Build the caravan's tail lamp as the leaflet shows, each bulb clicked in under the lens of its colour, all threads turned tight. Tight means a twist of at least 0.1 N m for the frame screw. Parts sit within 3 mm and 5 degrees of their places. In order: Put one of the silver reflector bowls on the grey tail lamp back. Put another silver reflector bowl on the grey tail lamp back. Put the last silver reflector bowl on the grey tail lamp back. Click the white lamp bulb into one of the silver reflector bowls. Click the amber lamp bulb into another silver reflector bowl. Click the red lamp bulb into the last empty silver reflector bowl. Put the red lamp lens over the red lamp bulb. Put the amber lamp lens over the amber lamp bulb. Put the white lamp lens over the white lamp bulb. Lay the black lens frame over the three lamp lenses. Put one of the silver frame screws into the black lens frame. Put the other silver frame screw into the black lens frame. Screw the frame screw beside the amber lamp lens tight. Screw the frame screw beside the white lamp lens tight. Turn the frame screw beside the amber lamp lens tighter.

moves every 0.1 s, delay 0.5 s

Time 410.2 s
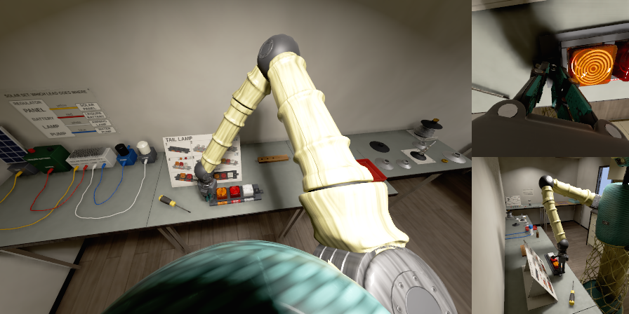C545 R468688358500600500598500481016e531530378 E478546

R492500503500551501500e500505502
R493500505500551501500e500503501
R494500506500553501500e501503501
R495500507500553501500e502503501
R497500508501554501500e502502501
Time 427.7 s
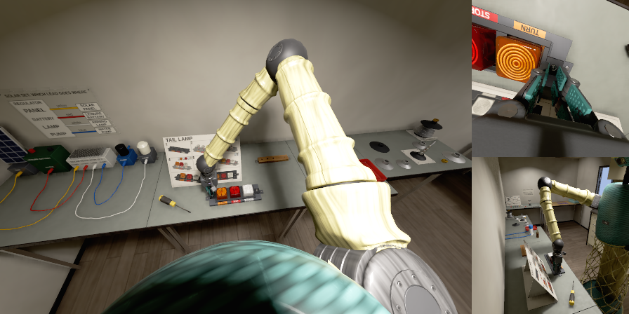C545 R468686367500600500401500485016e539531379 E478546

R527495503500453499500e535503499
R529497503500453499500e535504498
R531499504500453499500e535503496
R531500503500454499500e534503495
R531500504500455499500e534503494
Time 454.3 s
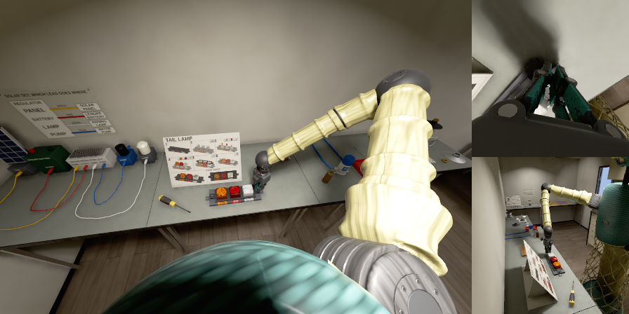C545 R534689375500600500552500414009e621548365 E478546

R495501494500550500500e507513498
R494501495500550501500e503512499
R493501497500546501500e502511500
R494501498499540501500e501510500
R496500499499523501507e500505500
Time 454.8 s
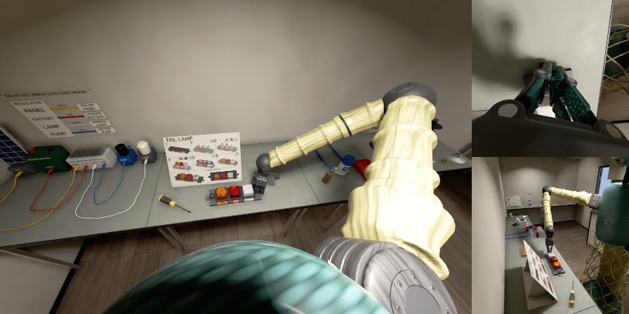C545 R535689371500600501460500408009e628555362 E478546

R500500500500494500500e500499500
R504499502500470500500
R505500503500457500500
R505500504500452500500e498490500
R504500505500450499500e497491501
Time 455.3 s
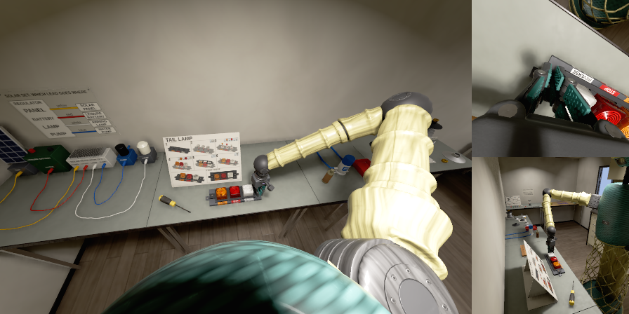C545 R532689368500600500404500473009e629561361 E478546

R504500505500451499500e493489503
R503499506499451499500e491488504
R501500507499450500500e489487505
R499500507500450500500e488486506
R498499507501451499500e486487507
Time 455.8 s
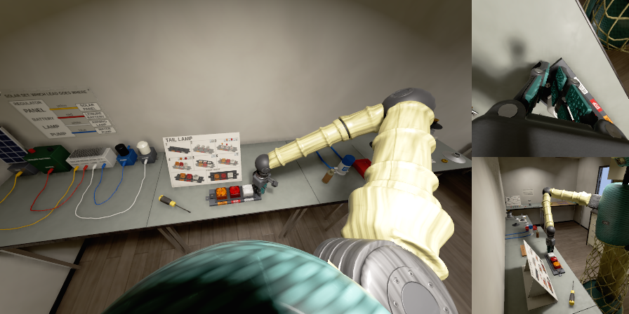C545 R534689370500600500431500428016e629557361 E478546

R497499506500451499500e485488507
R495500506500449500500e482486508
R494500505500449500500e479485509
R494500504500449499500e479486509
R493500503500449499500e480488508
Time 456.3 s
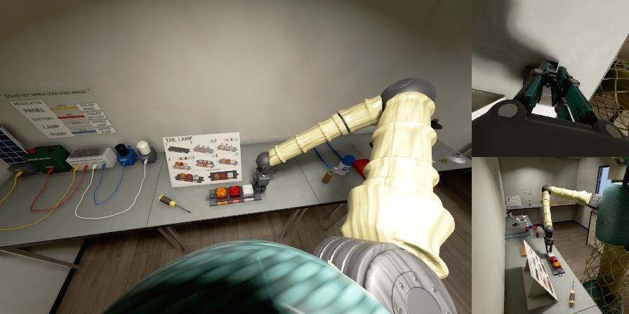C545 R535689373500600500518500402016e624551363 E478546

R493501501500454499500e480489508
R494501500500463500490e484491506
R498501500500489500500e495498502
R503501500500517500500
R506501499501537500500e515511495
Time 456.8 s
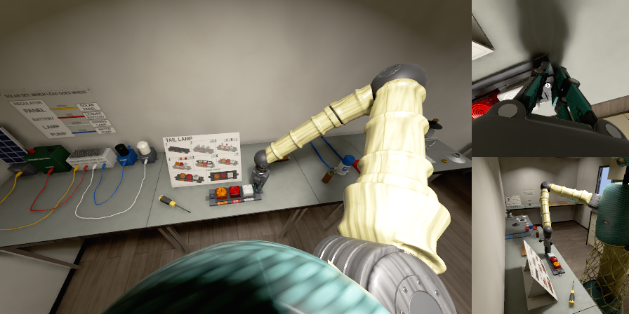C545 R532689376500600500591500459016e614543367 E478546

R507501498501548500500e521514493
R507501496500552500500e521515492
R506501495500553500500e520516492
R505501494500553500500e519516492
R503501493500552500500e516515493
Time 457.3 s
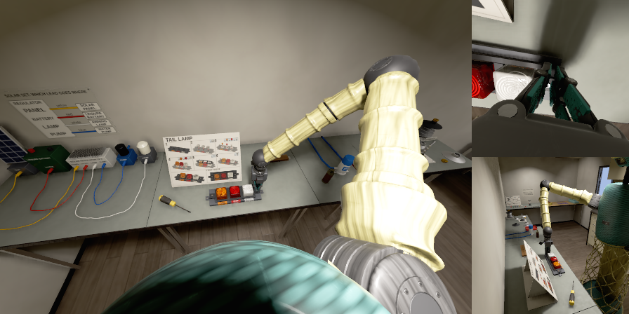C545 R531688377500600499600500496009e610540369 E478546

R502501493500550500500e515515493
R501501492500550500500e513514494
R499501492500550501500e510514495
R498501492500550501500e510515495
R496501493500550501500e506515497
